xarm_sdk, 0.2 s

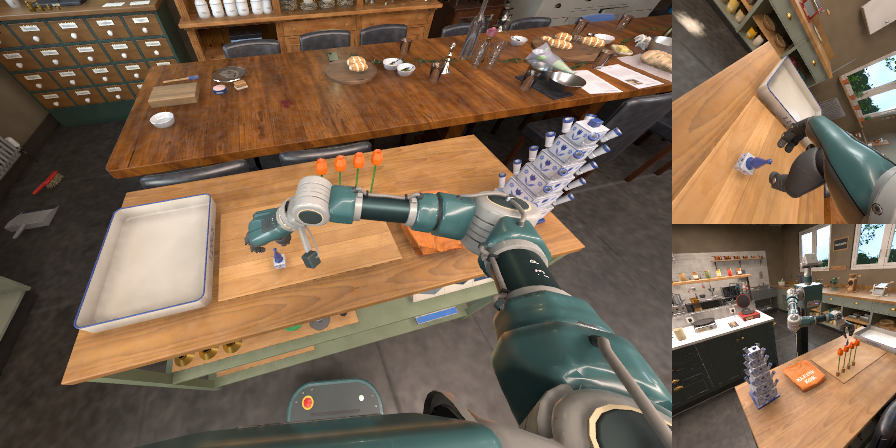R 452 129 121, 29 7 -95, -13 99 4, 38, tips 15 20 125, 23 73 126, 6 73 125, -10 40 66, -22 39 59. Base. Camera 127 -8 641, 59 -4 -81, -7 -100 0
arm.set_servo_cartesian([451.9, 128.7, 121.1, 177.8, 17.5, -173.3])
arm.set_gripper_position(335)
arm.move_thumb(15.1, 20.2, 124.6)
arm.move_index(23.4, 72.9, 125.7)
arm.move_middle(6.5, 73.1, 125.0)
arm.move_ring(-9.8, 40.4, 65.8)
arm.move_little(-21.6, 39.5, 59.1)
base.move(0.0, 0.0, 0.0)

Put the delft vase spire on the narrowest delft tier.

arm.set_servo_cartesian([452.0, 128.5, 121.7, 177.8, 17.9, -173.4])
arm.set_gripper_position(332)
arm.move_thumb(15.1, 20.3, 124.6)
arm.move_index(23.4, 72.2, 125.2)
arm.move_middle(6.5, 73.3, 124.8)
arm.move_ring(-9.8, 40.4, 65.5)
arm.move_little(-21.4, 39.4, 58.9)
base.move(0.1, -0.2, 0.0)
